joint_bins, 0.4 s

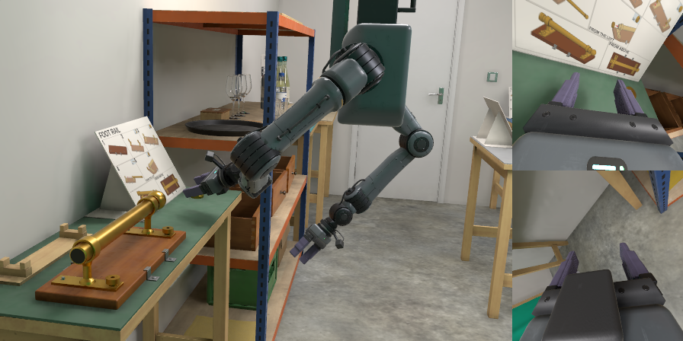R joints -45 13 -11 95 -4 -5 51, 202 -191 658, 64 25 -72, -32 -77 -55, 79. L joints 48 31 -103 103 41 -47 -107, 531 9 932, 87 -33 -38, -20 -92 34, 64. Torso joints 484. Base. Camera 32 1678 1367, 17 -96 -21, -98 -18 3

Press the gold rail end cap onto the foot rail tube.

128 128 128 128 128 128 128 214 138 82 126 90 96 122 110 185 128 128 128 128
